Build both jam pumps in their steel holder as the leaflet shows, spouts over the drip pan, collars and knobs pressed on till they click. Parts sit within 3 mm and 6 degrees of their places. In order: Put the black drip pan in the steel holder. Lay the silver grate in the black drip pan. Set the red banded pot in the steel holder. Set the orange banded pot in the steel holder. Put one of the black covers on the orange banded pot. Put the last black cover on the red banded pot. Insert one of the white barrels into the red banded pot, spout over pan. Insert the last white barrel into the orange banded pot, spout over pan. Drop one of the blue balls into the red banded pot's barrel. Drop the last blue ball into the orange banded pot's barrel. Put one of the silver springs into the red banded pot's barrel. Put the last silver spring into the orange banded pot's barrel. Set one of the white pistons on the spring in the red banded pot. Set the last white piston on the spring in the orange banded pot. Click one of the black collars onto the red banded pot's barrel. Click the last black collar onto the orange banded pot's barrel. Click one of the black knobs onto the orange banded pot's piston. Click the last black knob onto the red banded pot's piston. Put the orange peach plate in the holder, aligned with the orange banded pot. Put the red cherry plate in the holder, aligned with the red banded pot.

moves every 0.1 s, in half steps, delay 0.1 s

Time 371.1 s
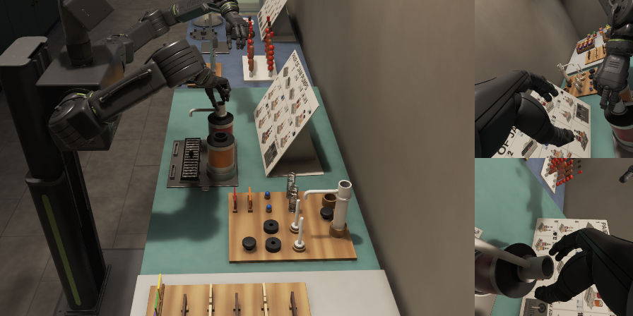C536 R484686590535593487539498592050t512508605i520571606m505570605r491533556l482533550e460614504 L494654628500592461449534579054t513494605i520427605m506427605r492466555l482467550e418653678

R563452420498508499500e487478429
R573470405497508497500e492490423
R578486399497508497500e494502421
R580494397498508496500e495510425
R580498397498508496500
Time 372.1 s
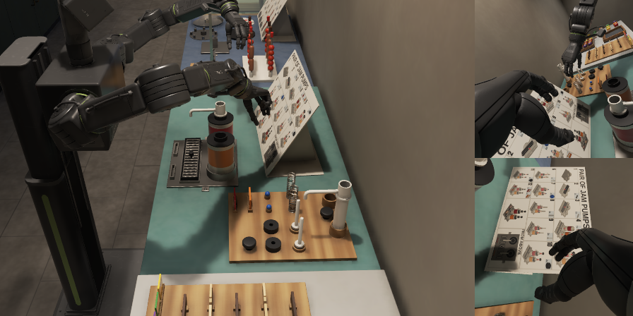C536 R517680548536591480549499587050t512508605i520571606m505570605r491533556l482533550e456617473 L494654628500592461449534579054t513494605i520427605m506427605r492466555l482467550e418653678

R580498397497510497500e494524461
R580500397498508496500e499530465
R581502396498508496500
R581502396498508496500
R580502397497508497500
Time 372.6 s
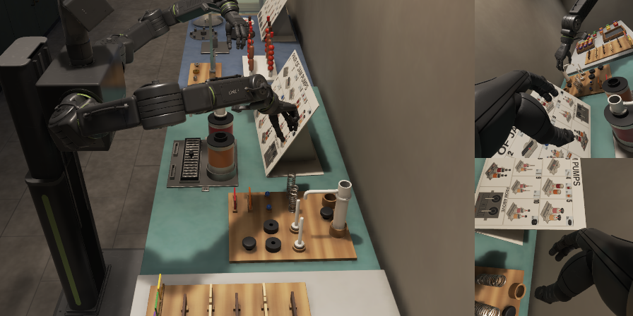C536 R533680528536590477554500584050t512508605i520571606m505570605r491533556l482533550e455622467 L494654628500592461449534579054t513494605i520427605m506427605r492466555l482467550e418653678

R580504397497510497500
R580504397498510496500
R580506397498510496500e517542501
R580504397498508496500e522544511
R580504400497508495500
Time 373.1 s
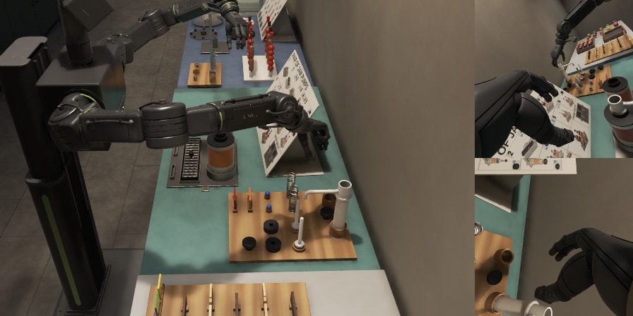C536 R553681504536590473560500580050t512508605i520571606m505570605r491533556l482533550e458633463 L494654628500592461449534579054t513494605i520427605m506427605r492466555l482467550e418653678

R579504401497508495500
R566512417498508496500
R545526441
R523528467
hold
